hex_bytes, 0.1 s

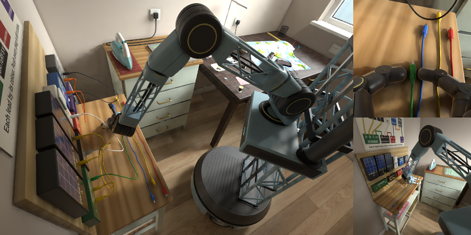R -268 771 633, -39 65 65, 83 -6 55, 19, tips 0 -22 157, 30 124 157, 0 20 160, -30 124 158. Base. Camera 1519, 8 75 66, 99 -10 0

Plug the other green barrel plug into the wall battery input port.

7F9803802800800800E718008258048008008008007DF80080080A7EF800800800
